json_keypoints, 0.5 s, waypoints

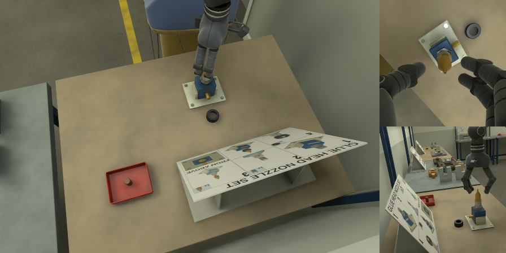R 497 5 184, 0 1 -100, 90 -44 0, 55, tips 0 -39 177, 15 38 178, -15 38 178. Camera 941 -115 763, -38 6 -92, 10 99 2
{"arm": {"points": [497.1, 3.7, 304.4, 463.4, 20.9, 184.6, 530.7, -11.8, 184.3], "thumb": [0.0, -39.4, 176.8], "index": [15.2, 38.1, 178.4], "middle": [-15.2, 37.6, 178.2]}}

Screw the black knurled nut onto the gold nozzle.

{"arm": {"points": [514.9, 17.3, 321.2, 484.4, 40.4, 201.4, 545.2, -4.7, 201.1], "thumb": [0.0, -39.9, 176.7], "index": [15.2, 38.7, 178.3], "middle": [-15.2, 38.2, 178.1]}}
